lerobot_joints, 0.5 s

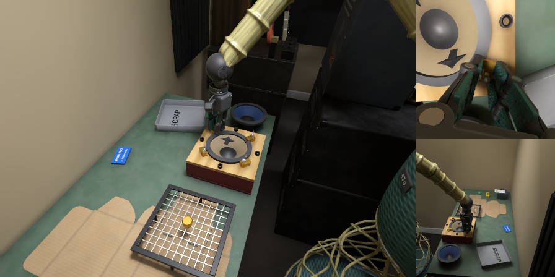R joints 136 15 20 107 -41 -40 -32, 717 -166 111, -1 0 -100, 94 -35 -1, 19. Torso joints 591. Camera 487 486 644, 28 -70 -65, -92 -39 2
{"j1.pos": 135.6, "j2.pos": 15.4, "j3.pos": 19.9, "j4.pos": 107.4, "j5.pos": -40.6, "j6.pos": -40.0, "j7.pos": -31.9, "grip.pos": 17, "t1.pos": 591.4}

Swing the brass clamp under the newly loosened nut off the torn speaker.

{"j1.pos": 138.8, "j2.pos": 11.2, "j3.pos": 16.0, "j4.pos": 107.7, "j5.pos": -31.9, "j6.pos": -38.2, "j7.pos": -12.6, "grip.pos": 30, "t1.pos": 591.3}
